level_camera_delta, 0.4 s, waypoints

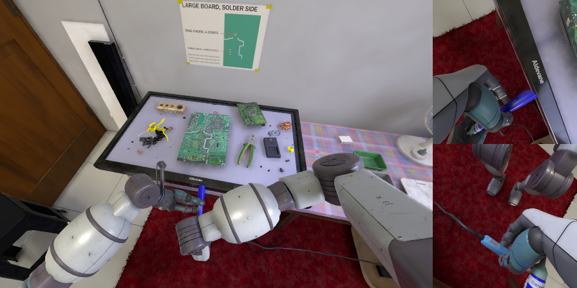R -41 794 153, 9 76 64, -11 65 -75, 13, tips 19 42 152, 31 75 154, 6 76 155. L -75 696 240, 90 44 -1, 44 -90 -8, 19, tips 21 -37 153, 29 -76 154, 6 -75 154. Base. Head 0 52. Camera 1315, 0 78 62, 100 0 0

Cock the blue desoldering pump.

R501500516500500500487t503529488i499481493m501489495 L500504506499500497485t501489497i500505498m500506497 B500500500
